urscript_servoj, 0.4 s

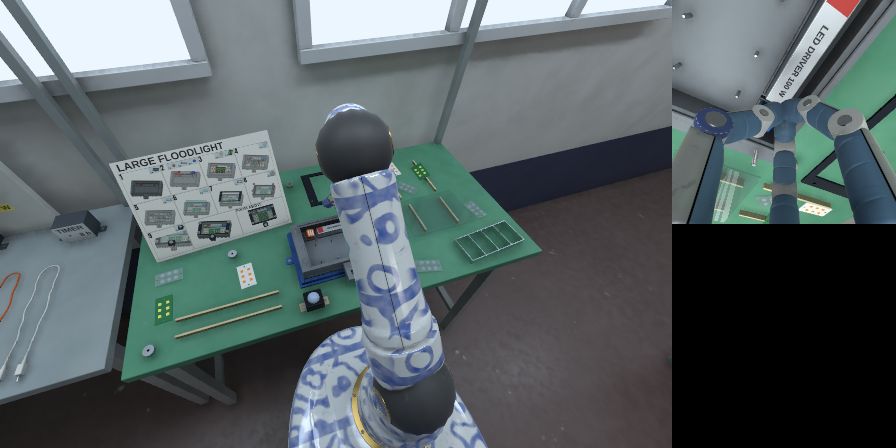R joints -8 38 -23 95 18 51 -23, 552 -75 895, 0 0 -100, 100 1 0, 0, tips 0 -7 143, 6 1 144, -3 2 144. Torso joints 517. Base. Camera 14 129 1537, 61 -19 -77, -29 -96 0
servoj([-0.1446, 0.6633, -0.4101, 1.6541, 0.3200, 0.8866, -0.4024])
rq_move(255)
set_thumb([0.000, -0.007, 0.143])
set_index([0.006, 0.001, 0.144])
set_middle([-0.003, 0.002, 0.144])
set_torso([0.517])
set_base([0.000, 0.000, 0.0000])

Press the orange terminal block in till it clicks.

servoj([-0.2562, 0.6404, -0.4031, 1.6755, 0.3076, 0.8848, -0.2829])
rq_move(209)
set_thumb([0.000, 0.009, 0.132])
set_index([-0.018, -0.011, 0.124])
set_middle([0.020, -0.013, 0.123])
set_base([0.000, 0.000, 0.0002])
